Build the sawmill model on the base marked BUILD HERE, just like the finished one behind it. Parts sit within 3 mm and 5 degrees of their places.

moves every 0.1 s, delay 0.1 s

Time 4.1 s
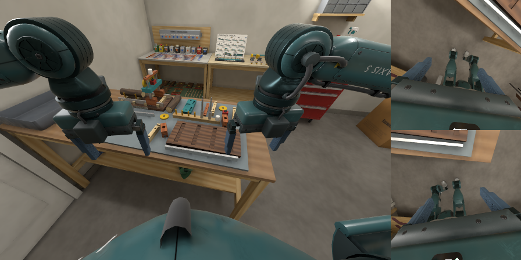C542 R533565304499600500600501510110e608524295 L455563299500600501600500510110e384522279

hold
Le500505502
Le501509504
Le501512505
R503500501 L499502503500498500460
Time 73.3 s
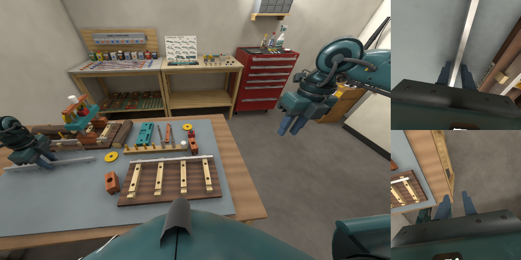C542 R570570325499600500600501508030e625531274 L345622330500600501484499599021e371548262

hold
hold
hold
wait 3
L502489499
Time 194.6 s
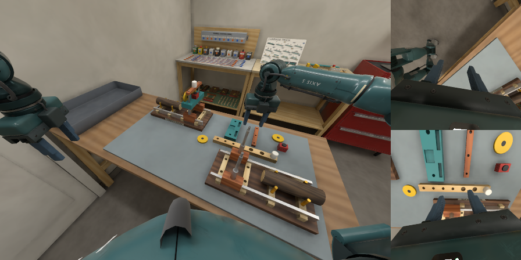C542 R557593364499600500597501475064e599535304 L411570309500600500491500600057e367533250

R485529547501512500500e453516527
R487529539501510500500e453517523
R491528527501507500500
R495526515501505500500
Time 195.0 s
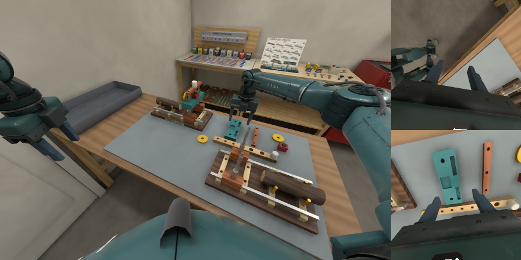C542 R551607383498600500591501458076e580542314 L411570309500600500491500600057e367533250

R499520507
R500514503
R500507500
hold
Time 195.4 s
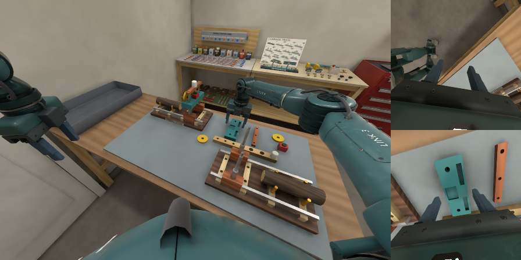C542 R550614385498600500590502456076e576546315 L411570309500600500491500600057e367533250

hold
hold
hold
R500507501501500499500
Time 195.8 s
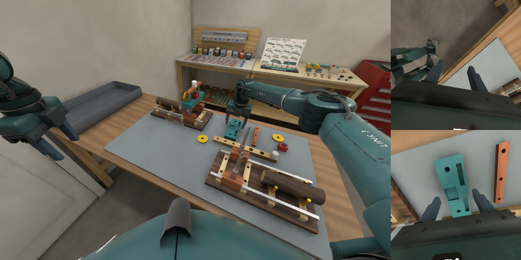C542 R550614385498600501590502456076e577546315 L411570309500600500491500600057e367533250

R501514501
R500517500
R500516500
R500512500
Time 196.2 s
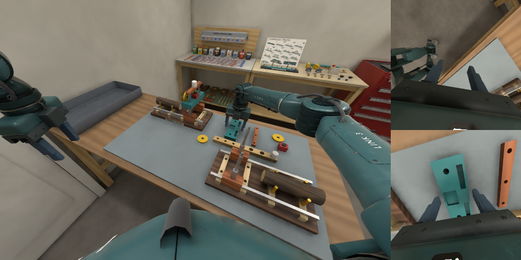C542 R550620385499600501590501456076e575549315 L411570309500600500491500600057e367533250

R500508500
hold
R500501500
R500500500500501500474
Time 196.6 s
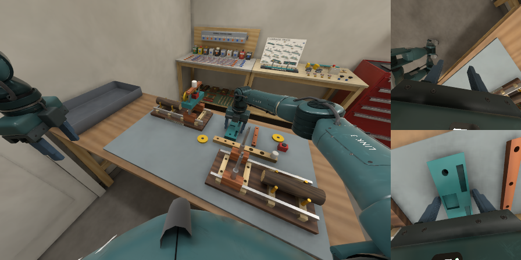C542 R551622385499600501590501456076e574551315 L411570309500600500491500600057e367533250

hold
R500500500500500500500
hold
hold
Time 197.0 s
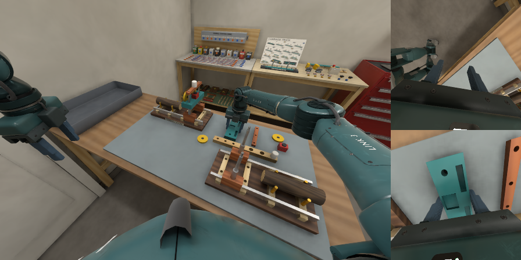C542 R551622385499600501590501456060e574551315 L411570309500600500491500600057e367533250

hold
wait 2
R500488500
R500475500
R500460500
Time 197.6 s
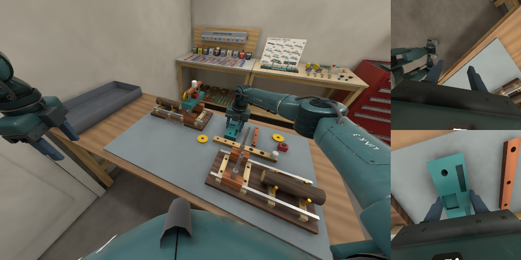C542 R551617385499600501590501456060e576548315 L411570309500600500491500600057e367533250

R501449499
R501441499
R501438498
R500437496
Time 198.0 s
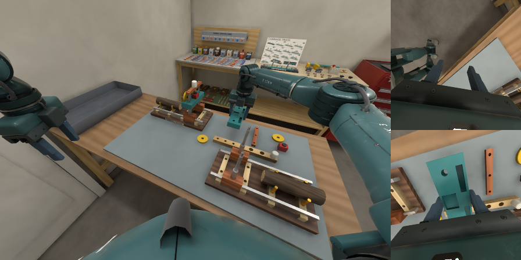C542 R551593385499600501590501456060e580536314 L411570309500600500491500600057e367533250

R500438492
R497445478500501500500
R493455463
R491468450
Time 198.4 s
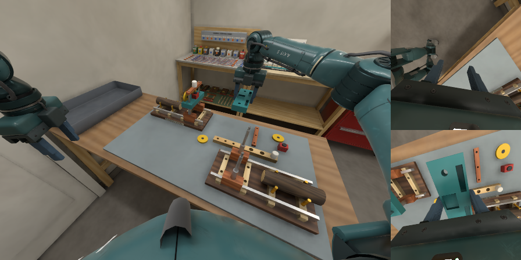C542 R549567373499600502590501455060e587525309 L411570309500600500491500600057e367533250

R490478443e536487477
R488487439e533491477
R487492437499501501500e528496479
R487494437e524497480
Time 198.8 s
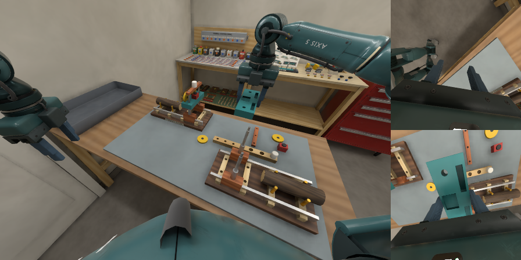C542 R545562349499600503589502455060e602521300 L411570309500600500491500600057e367533250

R488494439
R489496443
R490500450499501500500
R492508463
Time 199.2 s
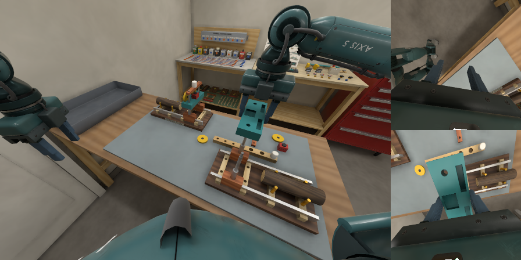C542 R541560325500600502589501454060e609520293 L411570309500600500491500600057e367533251

R494515476
R496517488
R498513496
R499507499
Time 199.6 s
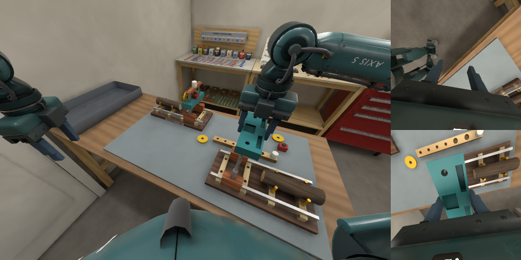C542 R539566318499600502589501454060e610522292 L411570309500600500491500600057e367533250

hold
R500500500
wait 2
R499502501500498500500
R498503501500497500500
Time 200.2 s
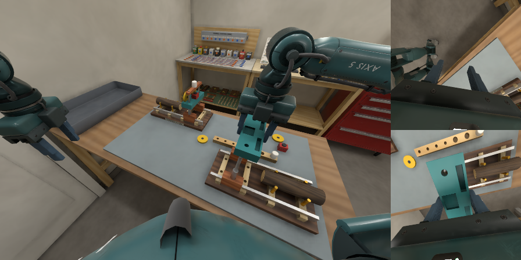C542 R539567318499600501589501455060e610523293 L411570309500600500491500600057e367533250

R499504501
R500503501500499500500
R500503500
R500502500
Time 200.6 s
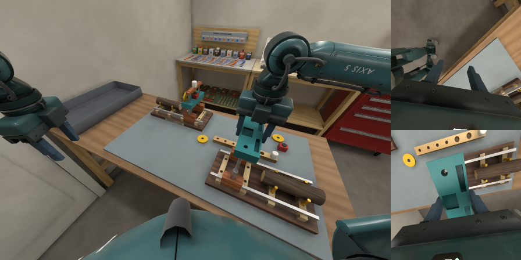C542 R538569319499600501590501457060e610523293 L411570309500600500491500600057e367533250

R500501500
hold
hold
R500505500e501499499
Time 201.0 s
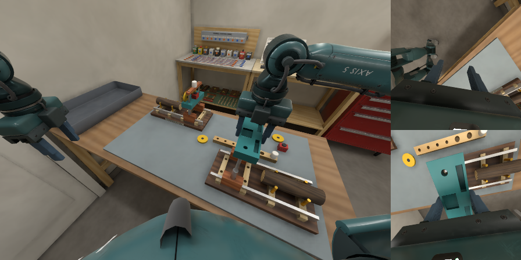C542 R538569319499600501590501457060e610524293 L411570309500600500491500600057e367533250

R500509499e501500499
R500507500
R500504500
R500503500
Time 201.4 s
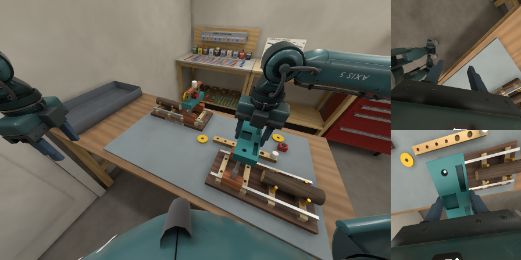C542 R538573319499600501590501457060e610524293 L411570309500600500491500600057e367533250

R500503500
R500503500501500500500
R500502500
hold
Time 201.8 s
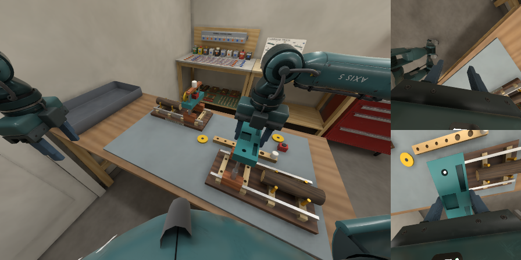C542 R538573319498600501590502457060e610524293 L411570309500600500491500600057e367533250

hold
R500498500
R500497500
R500496500
R500497500501500499500
R501499500
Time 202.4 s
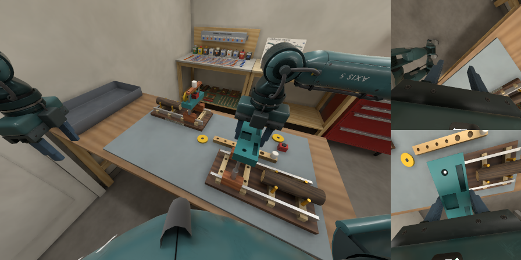C542 R538572319499600502590502457060e610524293 L411570309500600500491500600057e367533250

R500502500
R500503500
R500503500
hold
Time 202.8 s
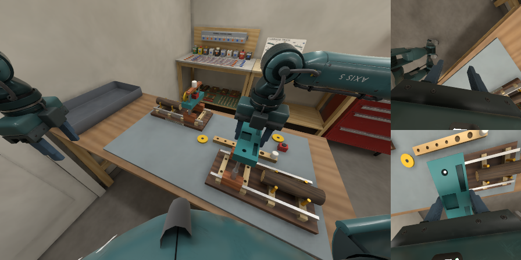C542 R538573319499600502590502457060e610524293 L411570309500600500491500600057e367533250

hold
R500499500
R500497500
R500496501502500499500
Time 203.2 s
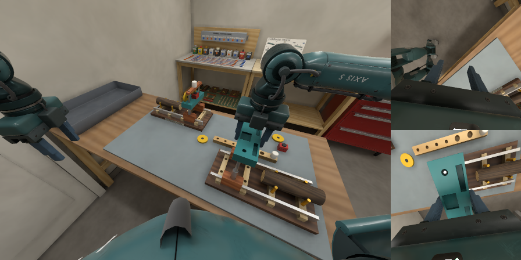C542 R538572319500600503590501457060e610524293 L411570309500600500491500600057e367533250

R501497501
R501500501502500500500
R500502500
R500503500
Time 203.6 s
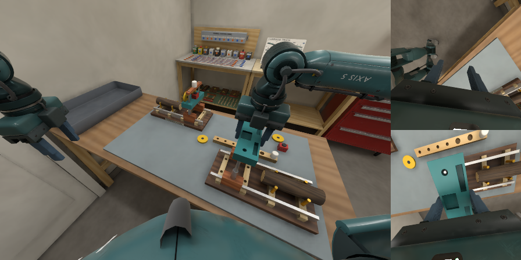C542 R539573319500600505590502457060e610524293 L411570309500600500491500600057e367533250

R500503500
hold
hold
hold
R500499500
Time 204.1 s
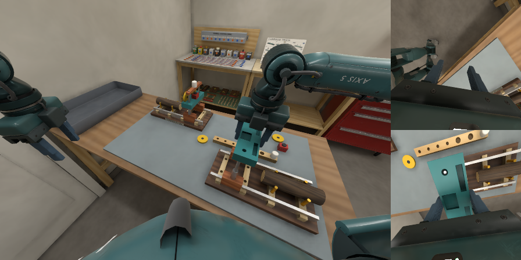C542 R539573319500600505590502457060e611524293 L411570309500600500491500600057e367533250

R500496500
R499496500
R499498500500501499500
R499500500
